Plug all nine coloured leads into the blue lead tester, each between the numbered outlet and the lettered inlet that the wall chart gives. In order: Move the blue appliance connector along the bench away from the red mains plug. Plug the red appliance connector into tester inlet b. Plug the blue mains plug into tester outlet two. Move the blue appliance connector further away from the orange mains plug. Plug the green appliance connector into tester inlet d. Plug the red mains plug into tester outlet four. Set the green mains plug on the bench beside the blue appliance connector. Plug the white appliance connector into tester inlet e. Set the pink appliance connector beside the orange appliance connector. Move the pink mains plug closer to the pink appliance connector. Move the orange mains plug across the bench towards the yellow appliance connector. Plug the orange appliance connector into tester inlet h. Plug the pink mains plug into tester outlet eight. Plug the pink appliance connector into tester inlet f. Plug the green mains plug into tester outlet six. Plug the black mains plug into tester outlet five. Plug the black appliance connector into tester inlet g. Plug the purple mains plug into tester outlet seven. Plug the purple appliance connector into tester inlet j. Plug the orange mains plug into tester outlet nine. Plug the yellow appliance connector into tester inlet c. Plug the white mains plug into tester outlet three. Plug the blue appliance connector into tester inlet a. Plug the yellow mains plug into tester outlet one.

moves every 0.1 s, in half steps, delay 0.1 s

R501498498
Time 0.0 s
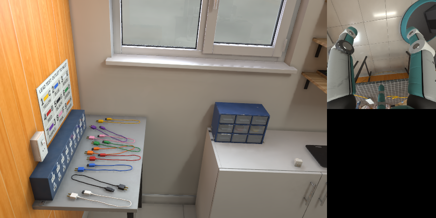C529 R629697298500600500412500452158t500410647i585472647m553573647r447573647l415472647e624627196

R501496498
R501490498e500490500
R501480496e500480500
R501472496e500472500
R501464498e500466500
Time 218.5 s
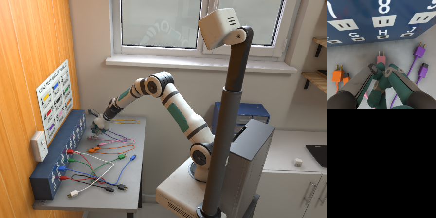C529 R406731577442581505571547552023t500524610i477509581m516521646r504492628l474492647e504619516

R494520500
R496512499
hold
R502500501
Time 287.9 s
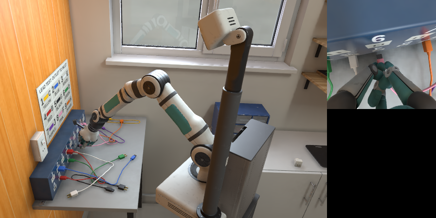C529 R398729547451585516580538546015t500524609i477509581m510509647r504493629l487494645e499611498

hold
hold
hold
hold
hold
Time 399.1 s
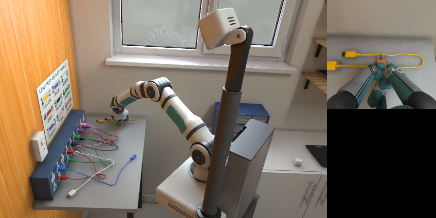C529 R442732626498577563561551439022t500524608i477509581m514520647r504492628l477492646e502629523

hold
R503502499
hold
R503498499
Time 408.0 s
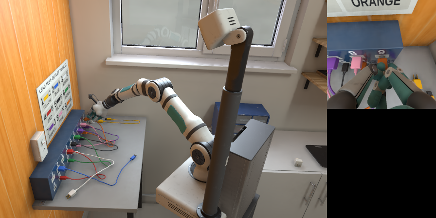C529 R396715594424566500554562556022t500524608i477509581m515518647r505491626l473496640e504630525

R525508501504496489500r504496494l504498503
Rr503497496l503498504
R506498500501500498500m500501500
Rl501499502
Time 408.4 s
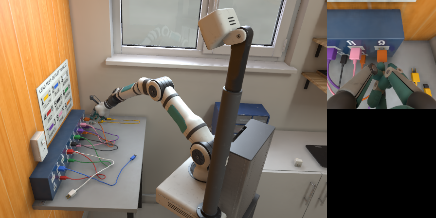C529 R400717595429570500557558559022t500524608i477509581m514519647r504492628l476493646e505629525

R503498499
hold
hold
R501498498
hold
R501498498
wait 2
Rm494492500l510503500
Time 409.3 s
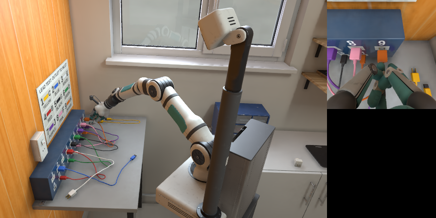C529 R400717594429570500557557559022t500524608i477509581m515520647r504492628l477493647e505628525

Rm490486494l517505494
Rm487482488l521507488
Rm487483486l520507486
Rm488484485l519506485
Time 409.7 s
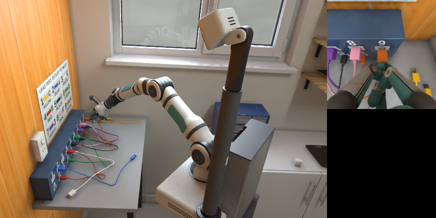C529 R400717594429570500557557559013t500524608i477509581m506508642r504492628l490496643e505628525

R502496501500500500500m488484485l519507485
Rm488485484l518506484
hold
hold
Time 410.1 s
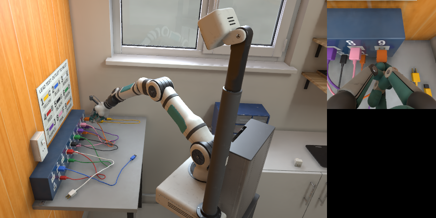C529 R400718594429571500557557559011t500524607i477509581m505506640r504492628l493497640e505629525

hold
hold
R504494500
R504492500
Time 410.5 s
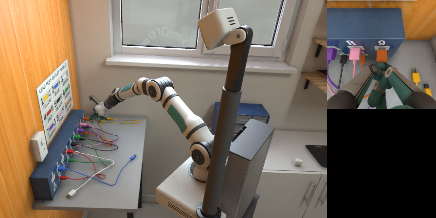C529 R400718594429571500557557559011t500524608i477509581m505506640r504491628l493497640e505629525

hold
hold
hold
R496494499
R489492500
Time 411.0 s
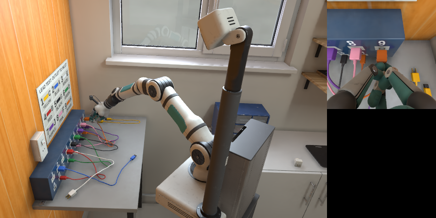C529 R400717594430571500557557559011t500524607i477509581m505506640r504492628l493497640e505628525

R483492500
R477490498
R474490496
R472492495
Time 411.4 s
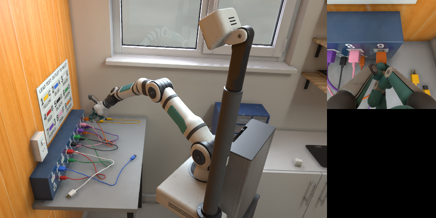C529 R398717595430571500558557559012t500524608i477509581m503509640r504492629l491501640e504630525

R465492495
R461492496l517501489
R457492494
R459490495
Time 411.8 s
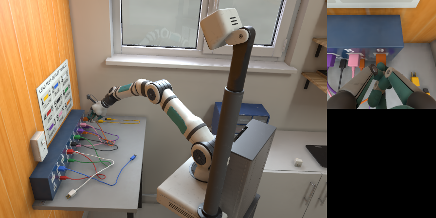C529 R396717595430572500558557559014t500524608i477509581m499512639r504492629l488505639e502633526

R453492495
R451492494
R453494493l516496494
R460498493
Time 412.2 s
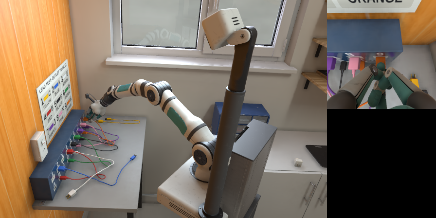C529 R394715595431572500558556558018t500524607i477509581m494517639r504492629l483510639e501634526

R477502493
R497504492
R513504494
R522504493
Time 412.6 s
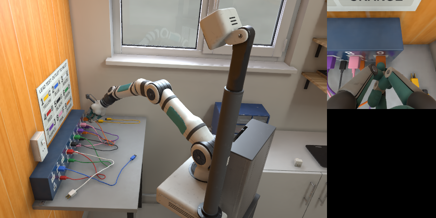C529 R395716595430571500558557559015t500524608i477509581m497514639r504492628l486506639e502632525

R517498494
hold
Rl512501493
Rl512501493
